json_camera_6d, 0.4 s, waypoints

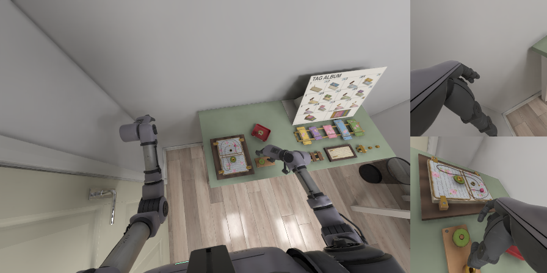R 367 129 864, 0 36 93, -80 -56 22, 28, tips 15 17 109, 24 76 110, 5 43 74, -11 40 66, -27 38 59. L -302 -44 779, 0 36 93, 15 92 -36, 96, tips 15 12 123, 26 -105 124, 5 -106 125, -16 -106 122, -40 -102 103. Base. Camera 905, 0 -36 -93
{"right": {"position": [0.367, 0.129, 0.864], "rotation": [-0.598, 0.748, -0.287, -0.801, -0.557, 0.219], "gripper": 0.028, "thumb": [0.015, 0.017, 0.109], "index": [0.024, 0.076, 0.110], "middle": [0.005, 0.043, 0.074], "ring": [-0.011, 0.040, 0.066], "little": [-0.027, 0.038, 0.059]}, "left": {"position": [-0.302, -0.044, 0.779], "rotation": [0.988, -0.142, 0.055, 0.152, 0.921, -0.358], "gripper": 0.096, "thumb": [0.015, 0.012, 0.123], "index": [0.026, -0.105, 0.124], "middle": [0.005, -0.106, 0.125], "ring": [-0.016, -0.106, 0.122], "little": [-0.040, -0.102, 0.103]}, "base": [0.000, 0.000, 0.000]}

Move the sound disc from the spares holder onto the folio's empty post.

{"right": {"position": [0.365, 0.149, 0.870], "rotation": [-0.590, 0.750, -0.299, -0.807, -0.550, 0.215], "gripper": 0.028, "thumb": [0.015, 0.016, 0.109], "index": [0.023, 0.075, 0.110], "middle": [0.005, 0.043, 0.074], "ring": [-0.012, 0.040, 0.065], "little": [-0.027, 0.037, 0.058]}, "left": {"position": [-0.301, -0.044, 0.779], "rotation": [0.988, -0.142, 0.055, 0.152, 0.921, -0.358], "gripper": 0.096, "thumb": [0.015, 0.012, 0.123], "index": [0.026, -0.105, 0.124], "middle": [0.005, -0.106, 0.125], "ring": [-0.016, -0.106, 0.122], "little": [-0.040, -0.102, 0.103]}, "base": [0.000, 0.000, 0.000]}
